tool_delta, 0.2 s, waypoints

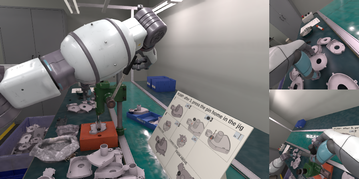R -13 58 758, -64 42 64, 76 36 54, 26, tips 22 36 153, 30 83 154, 6 80 155. L -394 440 1408, 0 100 0, 41 0 -91, 71, tips 21 -12 153, 33 -103 155, 9 -104 154. Base. Camera 1231, 0 23 97, 100 -1 0

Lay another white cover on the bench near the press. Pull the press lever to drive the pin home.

R500499500500500500494t500504499i500494499m500498499 L500500500500500500483t501489499i500508499m500507499 B500500500
